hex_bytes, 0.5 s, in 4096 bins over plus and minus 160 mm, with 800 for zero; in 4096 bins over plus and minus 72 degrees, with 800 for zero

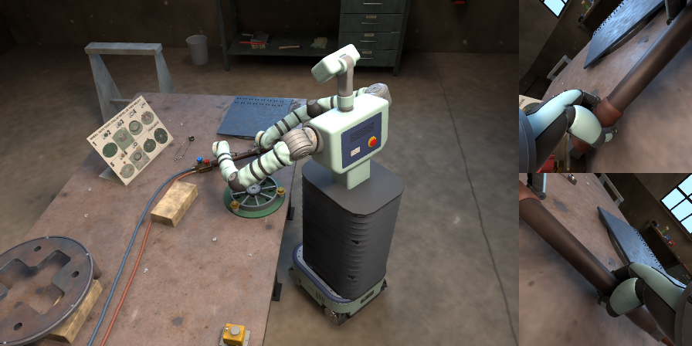R -95 1350 1638, 0 100 0, -26 0 97, 0, tips 14 39 98, 19 49 102, 5 43 99. L -278 1351 1589, 0 100 0, 26 0 -97, 14, tips 13 -28 102, 20 -55 104, 5 -54 104. Base. Camera 1361, -4 67 74, 100 7 0

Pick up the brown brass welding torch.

7997F97ED800800800FFF7F67FF80F7F67C27F38047D38077988027ED800800800FFF8008008007FF81E7FB806811802800800800
